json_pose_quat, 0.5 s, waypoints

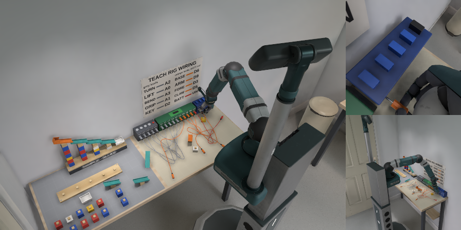R 609 -211 31, 24 53 -81, -3 -84 -55, 0, tips 18 35 106, 19 55 108, 7 45 63. Base. Camera -348 838 1449, 53 -45 -71, -63 -77 1
{"arm": {"position": [0.609, -0.211, 0.031], "rotation": [0.283, -0.951, 0.048, -0.113], "gripper": 0.000, "thumb": [0.018, 0.035, 0.106], "index": [0.019, 0.055, 0.108], "middle": [0.007, 0.045, 0.063]}, "base": [0.000, 0.000, 0.000]}

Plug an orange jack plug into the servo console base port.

{"arm": {"position": [0.615, -0.212, 0.032], "rotation": [0.283, -0.951, 0.046, -0.115], "thumb": [0.020, 0.048, 0.099], "index": [0.021, 0.042, 0.100]}}
